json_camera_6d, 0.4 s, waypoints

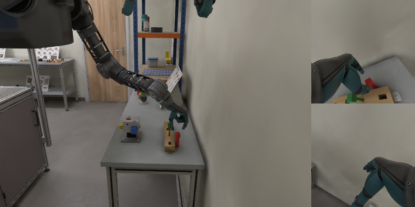R 15 -149 321, -1 94 34, 100 2 -2, 96, tips 15 -12 123, 21 106 124, 4 106 125, -13 107 122. L 110 116 998, -2 94 35, -97 7 -23, 24, tips 15 -20 125, 15 -74 126, 6 -43 75, -10 -40 66. Base. Camera 557, 1 -94 -34
{"right": {"position": [0.015, -0.149, 0.321], "rotation": [0.026, -0.342, 0.940, 1.000, 0.021, -0.019], "gripper": 0.096, "thumb": [0.015, -0.012, 0.123], "index": [0.021, 0.106, 0.124], "middle": [0.004, 0.106, 0.125], "ring": [-0.013, 0.107, 0.122]}, "left": {"position": [0.110, 0.116, 0.998], "rotation": [0.239, 0.345, -0.907, -0.971, 0.068, -0.230], "gripper": 0.024, "thumb": [0.015, -0.020, 0.125], "index": [0.015, -0.074, 0.126], "middle": [0.006, -0.043, 0.075], "ring": [-0.010, -0.040, 0.066]}, "base": [0.000, 0.000, 0.000]}

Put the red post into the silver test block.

{"right": {"position": [0.015, -0.149, 0.321], "rotation": [0.026, -0.342, 0.939, 1.000, 0.021, -0.020], "gripper": 0.096, "thumb": [0.015, -0.012, 0.123], "index": [0.021, 0.106, 0.124], "middle": [0.004, 0.106, 0.125], "ring": [-0.013, 0.107, 0.122]}, "left": {"position": [0.110, 0.122, 1.000], "rotation": [0.235, 0.339, -0.911, -0.972, 0.068, -0.226], "gripper": 0.023, "thumb": [0.015, -0.022, 0.124], "index": [0.015, -0.072, 0.125], "middle": [0.006, -0.043, 0.075], "ring": [-0.010, -0.040, 0.067]}, "base": [0.000, 0.000, 0.000]}
